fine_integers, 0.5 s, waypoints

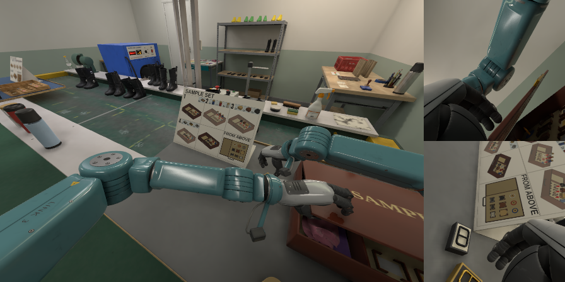R 533 -224 70, 3 -17 -98, 89 46 -5, 44, tips 15 17 124, 21 76 125, 4 76 125. L 320 -268 166, -6 -73 -68, 6 68 -73, 36, tips 15 -21 124, 21 -73 125, 4 -73 125. Base. Head 0 37. Camera 161 0 490, 80 0 -60, 0 -100 0
53286,-22418,7045,15644,25799,-1984,4396,1456,1746,12431,2134,7636,12545,388,7647,12530,32006,-26838,16573,-1264,-28451,12439,3616,1527,-2145,12421,2093,-7263,12525,438,-7259,12514,0,0,0,15,6486

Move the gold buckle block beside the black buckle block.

53261,-22378,8831,15648,25808,-1995,4410,1468,1720,12432,2129,7635,12542,393,7624,12525,31993,-26851,16600,-1264,-28467,12407,3468,1550,-2266,12404,2090,-7270,12522,388,-7306,12540,-2,-13,5,29,6482
